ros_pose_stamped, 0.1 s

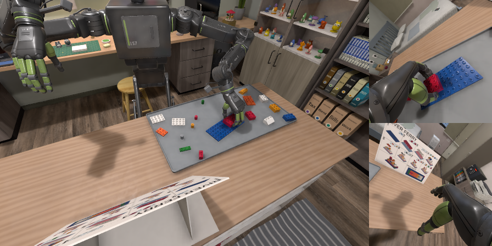R 485 -261 1116, 0 0 -100, 100 0 0, 96, tips 15 -12 123, 21 106 124, 4 106 125, -13 107 122, -28 104 102. L 483 369 836, 1 1 -100, -86 -51 -1, 42, tips 15 -19 124, 24 -75 125, 6 -76 125, -10 -43 55, -22 -42 50. Base. Camera 1009 51 1390, -69 13 -71, 17 99 1
right_pose: {position: {x: 0.4850, y: -0.2610, z: 1.1156}, orientation: {x: -0.707, y: -0.707, z: 0.001, w: 0.001}}
right_gripper: {position: 0.0960}
right_thumb: {thumb_x: 0.0150, thumb_y: -0.0120, thumb_z: 0.1231}
right_index: {index_x: 0.0211, index_y: 0.1056, index_z: 0.1242}
right_middle: {middle_x: 0.0040, middle_y: 0.1063, middle_z: 0.1253}
right_ring: {ring_x: -0.0125, ring_y: 0.1067, ring_z: 0.1216}
right_little: {little_x: -0.0281, little_y: 0.1044, little_z: 0.1022}
left_pose: {position: {x: 0.4833, y: 0.3688, z: 0.8358}, orientation: {x: -0.870, y: 0.493, z: 0.001, w: 0.008}}
left_gripper: {position: 0.0415}
left_thumb: {thumb_x: 0.0147, thumb_y: -0.0189, thumb_z: 0.1242}
left_index: {index_x: 0.0239, index_y: -0.0753, index_z: 0.1252}
left_middle: {middle_x: 0.0059, middle_y: -0.0756, middle_z: 0.1250}
left_ring: {ring_x: -0.0102, ring_y: -0.0426, ring_z: 0.0554}
left_little: {little_x: -0.0220, little_y: -0.0416, little_z: 0.0504}
base: {forward: 0.0000, left: 0.0000, turn_left: 0.000}

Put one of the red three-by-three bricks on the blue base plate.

right_pose: {position: {x: 0.4851, y: -0.2608, z: 1.1156}, orientation: {x: -0.707, y: -0.707, z: 0.001, w: 0.000}}
left_pose: {position: {x: 0.4828, y: 0.3690, z: 0.8327}, orientation: {x: -0.870, y: 0.493, z: 0.001, w: 0.008}}
left_gripper: {position: 0.0267}
left_thumb: {thumb_x: 0.0167, thumb_y: -0.0509, thumb_z: 0.1152}
left_index: {index_x: 0.0216, index_y: -0.0578, index_z: 0.1213}
left_middle: {middle_x: 0.0055, middle_y: -0.0595, middle_z: 0.1204}
left_ring: {ring_x: -0.0106, ring_y: -0.0420, ring_z: 0.0557}
left_little: {little_x: -0.0216, little_y: -0.0416, little_z: 0.0503}
